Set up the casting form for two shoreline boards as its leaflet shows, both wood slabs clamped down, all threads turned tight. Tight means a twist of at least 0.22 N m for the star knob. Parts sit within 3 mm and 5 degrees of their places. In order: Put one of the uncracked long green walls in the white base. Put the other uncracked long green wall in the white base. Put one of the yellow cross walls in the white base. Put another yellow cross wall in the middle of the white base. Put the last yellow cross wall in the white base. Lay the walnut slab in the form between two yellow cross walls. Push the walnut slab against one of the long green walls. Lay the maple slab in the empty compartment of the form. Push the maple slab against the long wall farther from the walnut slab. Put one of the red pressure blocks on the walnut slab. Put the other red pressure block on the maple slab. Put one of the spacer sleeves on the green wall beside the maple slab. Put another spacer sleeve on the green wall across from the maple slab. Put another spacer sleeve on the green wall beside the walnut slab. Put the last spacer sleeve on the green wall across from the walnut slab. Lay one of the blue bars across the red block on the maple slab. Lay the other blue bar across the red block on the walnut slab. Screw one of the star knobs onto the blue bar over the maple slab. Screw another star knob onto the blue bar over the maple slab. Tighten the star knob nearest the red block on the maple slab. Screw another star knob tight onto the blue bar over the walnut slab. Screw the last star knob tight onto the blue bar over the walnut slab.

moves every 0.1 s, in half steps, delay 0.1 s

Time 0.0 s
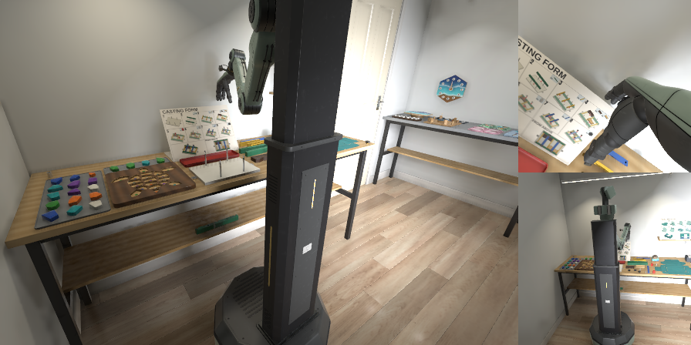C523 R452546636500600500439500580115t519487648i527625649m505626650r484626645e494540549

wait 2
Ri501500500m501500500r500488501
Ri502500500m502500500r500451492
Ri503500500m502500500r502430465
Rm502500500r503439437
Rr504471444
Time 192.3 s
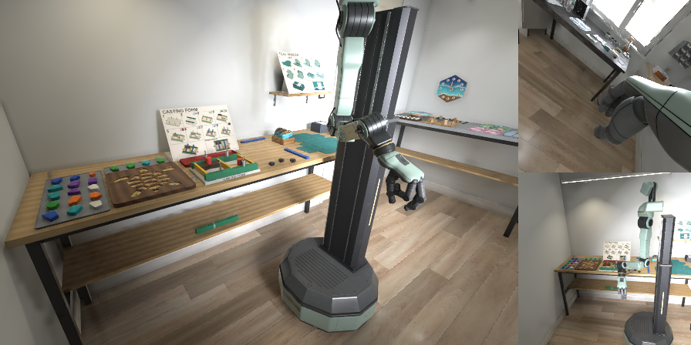C523 R617598424504600497562495422031t519531649i531581650m508581650r486549579e595561530

B554500500
B556500500
B559500501
B560500501
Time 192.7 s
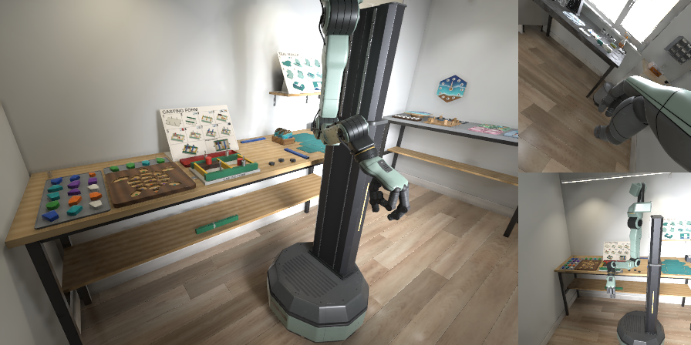C523 R598599410504600497563495422031t519531649i531581650m508581650r486549579e575561516

B561500501
B563500501
B564500501
B564500501
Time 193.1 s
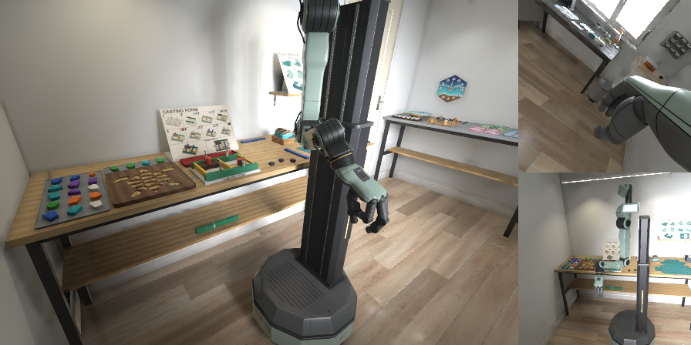C523 R575599394504600497563495422031t519531649i531581650m508581650r486549579e553561501

B565500501
B566500501
B566500501
B567500501
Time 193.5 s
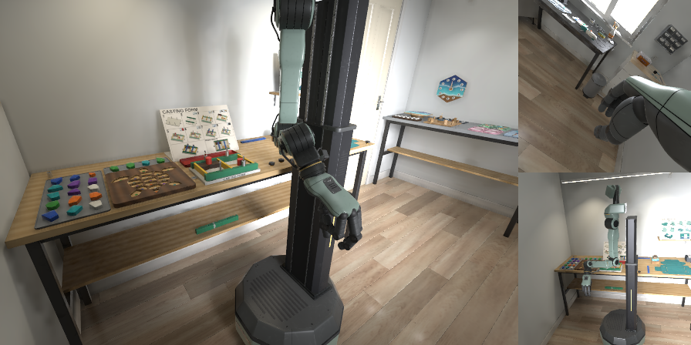C523 R549599376504600497563495422031t519531649i531581650m508581650r486549579e523561479

B566500501
B566500501
B565500501
B564500501
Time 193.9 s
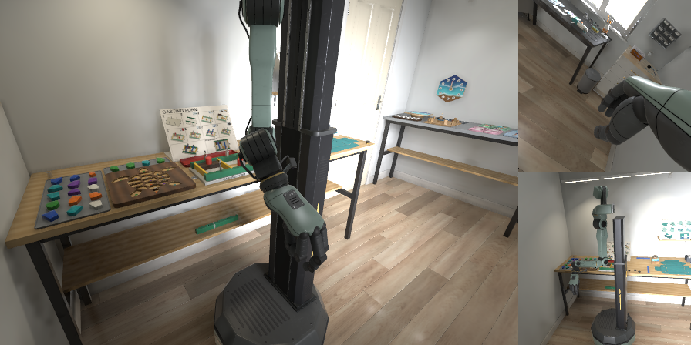C523 R527599361504600497563495423031t519531649i531581650m508581650r486549579e504561467

B563500501
B562500501
B561500501
B560500500
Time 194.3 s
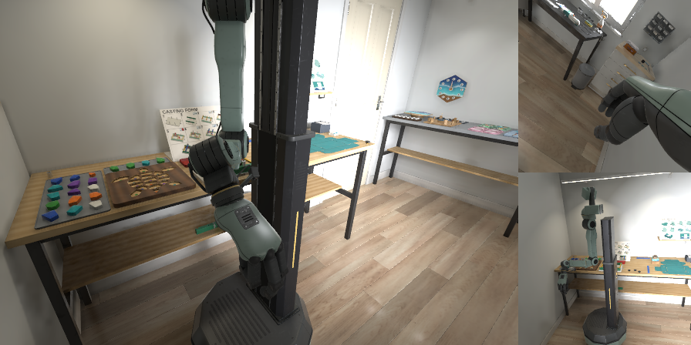C523 R504599344504600497563495423031t519531649i531581650m508581650r486549579e481561450

B558500500
B555500501
B553500501
B552500501
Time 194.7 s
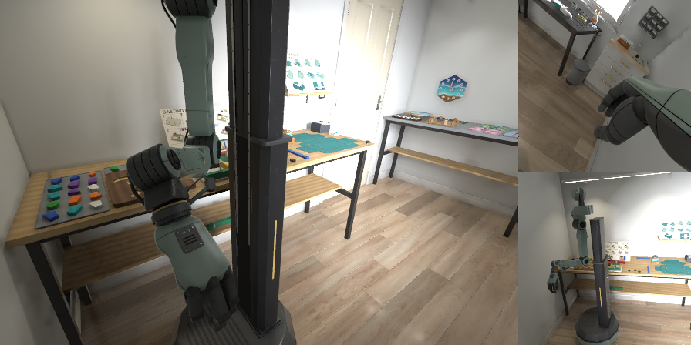C523 R483599329504600497564495423031t519531649i531581650m508581650r486549579e460561435

B549500501
B547500501
B544500500
B541500500
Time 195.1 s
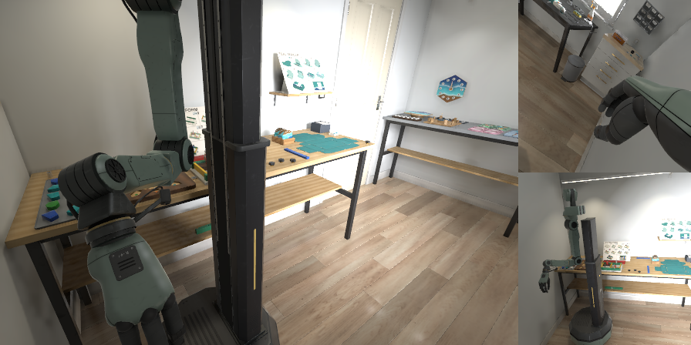C523 R463599315504600497564495423031t519531649i531581650m508581650r486549579e438561419

B538500500
B534500501
B531500501
B528500500
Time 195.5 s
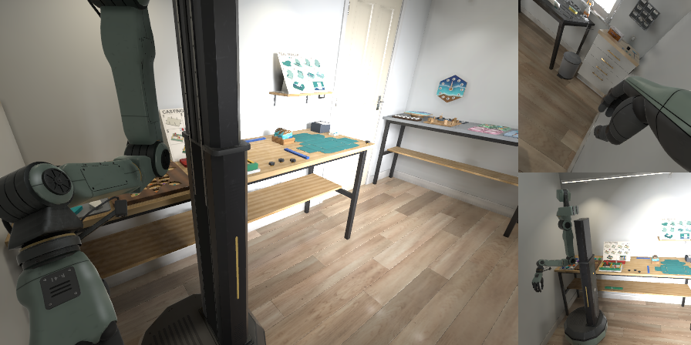C523 R450599305504600497564495423031t519531649i531581650m508581650r486549579e425561410

B525500500
B521500500
B518500500
B515500500
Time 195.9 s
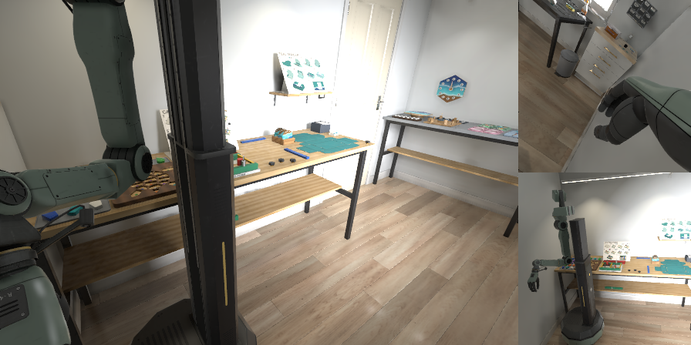C523 R442599300504600497564495423031t519531649i531581650m508581650r486549579e418561405

B511500501
B507500501
hold
hold
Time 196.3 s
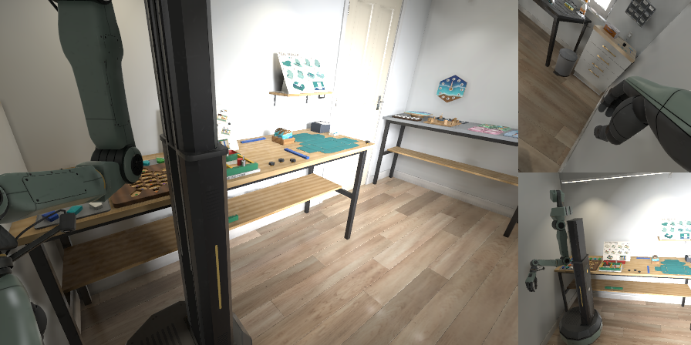C523 R438599296504600497564495423031t519531649i531581650m508581650r486549579e414561402

R487496517502498502500
R468490533505498503500
R447486551507498505500
R431484566509496506500
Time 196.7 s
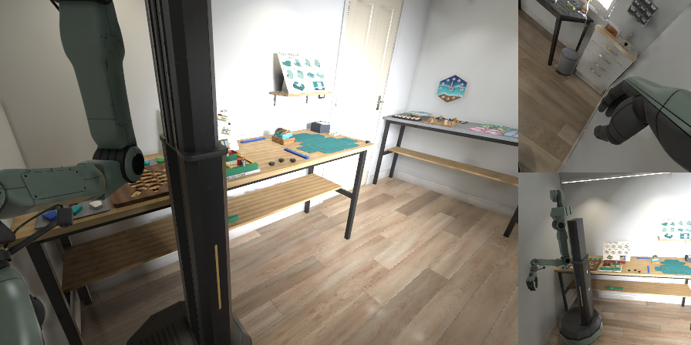C523 R435597300503600499565497424031t519531649i531581650m508581650r486549579e414561404

R425482574509496506500
R423482574511498506500
R420482571511502506500
R417484567509504506500
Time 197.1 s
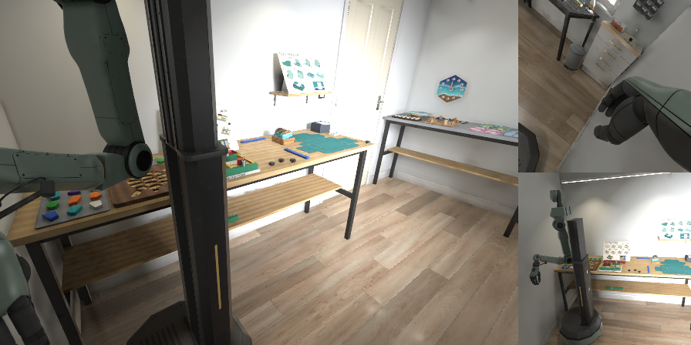C523 R418594316499600505566504425031t519531649i531581650m508581650r486549579e417560412

R415484566509506506500
R415486564509510506500
R416490559507512505500
R419494557505512503500
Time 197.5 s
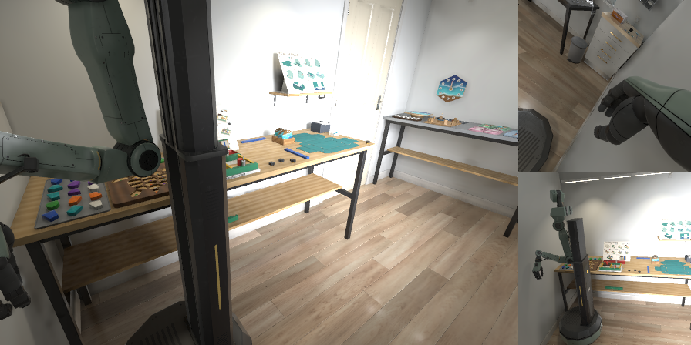C523 R400590331496599510562510422031t519531649i531581650m508581650r486549579e422560414

R425500553502514502500
R429504553500516500500
R433508552500516500500
R437514553498516500500
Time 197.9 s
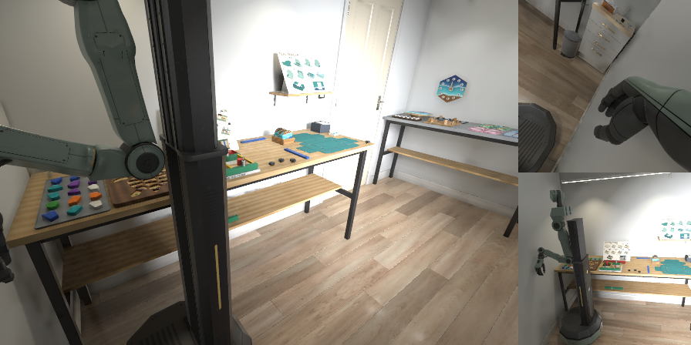C523 R383590343498599510553510416031t519531649i531581650m508581650r486549579e426560411

R441520552496516499500
R443522554495518497500
R448522557493520497500
R450524559494520499500
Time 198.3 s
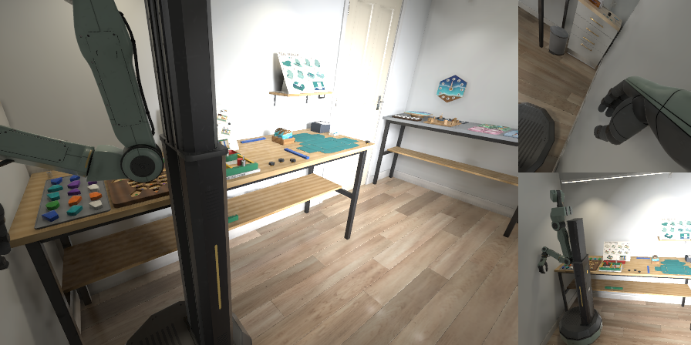C523 R369594356502600505540504409031t519531649i531581650m508581650r486549579e428560406

R453524562494524499500
R458522565494528499500
R462518568496530499500
R467514572498532500500
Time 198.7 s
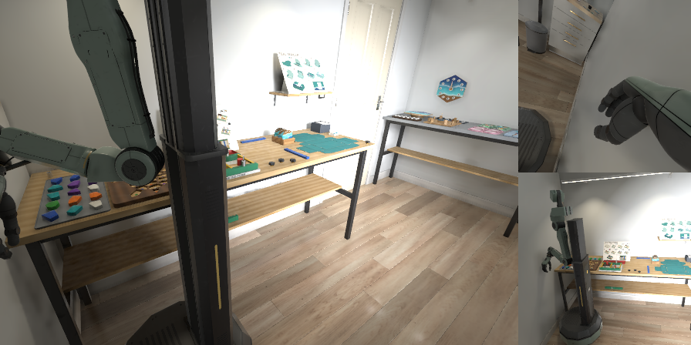C523 R360598368504600499525498403031t519531649i531581650m508581650r486549579e429560402

R471510573498534502500
R476506574500538502500
R477502572502538502500
R479500569502536500500
